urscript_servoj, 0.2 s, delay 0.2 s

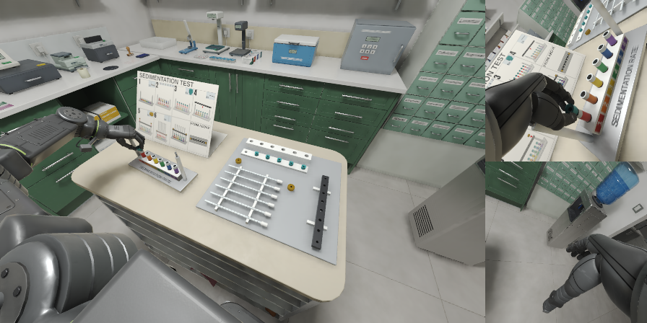R joints 4 124 5 133 83 -64 82, 416 -339 1116, 0 0 -100, 88 -48 0, 81, tips 13 -10 103, 18 89 104, 3 90 105, -11 90 102, -24 88 86. L joints 117 100 -125 62 137 -63 -90, 381 653 954, 24 3 -97, -80 57 -18, 10, tips 12 -28 104, 20 -51 105, 5 -50 104, -9 -36 47, -18 -35 43. Torso joints 723. Base. Head 29 45. Camera 123 41 1396, 62 35 -70, 49 -87 0
servoj([0.0752, 2.1555, 0.0900, 2.3276, 1.4474, -1.1221, 1.4322]) # right
rq_move(0) # right
set_thumb([0.013, -0.010, 0.103]) # right
set_index([0.018, 0.089, 0.104]) # right
set_middle([0.003, 0.090, 0.105]) # right
set_ring([-0.011, 0.090, 0.102]) # right
set_little([-0.024, 0.088, 0.086]) # right
servoj([2.0456, 1.7405, -2.1734, 1.0783, 2.3942, -1.0973, -1.5675]) # left
rq_move(223) # left
set_thumb([0.012, -0.028, 0.104]) # left
set_index([0.020, -0.051, 0.105]) # left
set_middle([0.005, -0.050, 0.104]) # left
set_ring([-0.009, -0.036, 0.047]) # left
set_little([-0.018, -0.035, 0.043]) # left
set_torso([0.723])
set_base([0.000, 0.000, 0.0000])
set_head([0.5114, 0.7804])

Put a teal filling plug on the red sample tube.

servoj([0.0675, 2.1588, 0.0960, 2.3253, 1.4484, -1.1210, 1.4343]) # right
servoj([2.0117, 1.6449, -2.2136, 0.9722, 2.4271, -1.1735, -1.5230]) # left
rq_move(255) # left
set_thumb([0.015, -0.039, 0.101]) # left
set_index([0.018, -0.044, 0.103]) # left
set_middle([0.005, -0.048, 0.103]) # left
set_ring([-0.009, -0.036, 0.046]) # left
set_little([-0.018, -0.034, 0.044]) # left
set_base([0.000, 0.000, -0.0001])
set_head([0.5103, 0.7802])
